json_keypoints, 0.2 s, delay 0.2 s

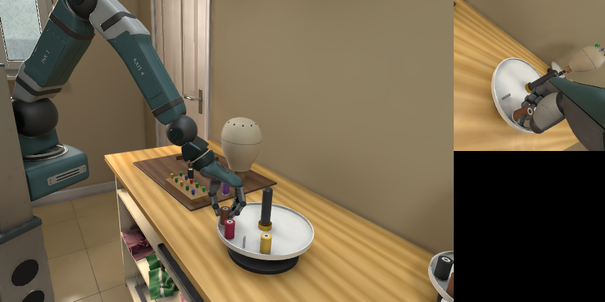R 206 -499 913, -11 -4 -99, 42 -91 -1, 17, tips 15 29 124, 24 60 126, 7 62 125. Camera -417 -800 1308, 85 42 -32, 45 -89 3
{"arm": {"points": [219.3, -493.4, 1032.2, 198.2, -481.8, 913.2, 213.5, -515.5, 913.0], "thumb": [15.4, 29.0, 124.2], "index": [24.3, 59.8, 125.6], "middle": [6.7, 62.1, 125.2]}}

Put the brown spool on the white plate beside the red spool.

{"arm": {"points": [219.4, -493.8, 1025.4, 201.5, -489.0, 906.3, 210.8, -509.2, 906.2], "thumb": [17.2, 45.0, 119.2], "index": [22.5, 51.2, 122.7], "middle": [6.3, 54.5, 122.0]}}
